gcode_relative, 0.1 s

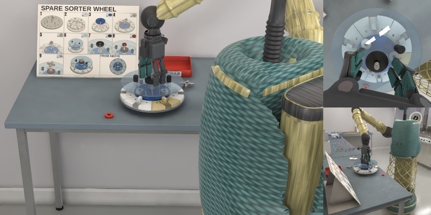R 732 -159 106, 0 -1 -100, -100 -1 0, 72. Base. Camera -723 932 958, 69 -54 -47, -61 -79 2

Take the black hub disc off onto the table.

G91 G1 X0.0 Y0.0 Z0.0 A0.0 B0.0 C0.0 S33.3
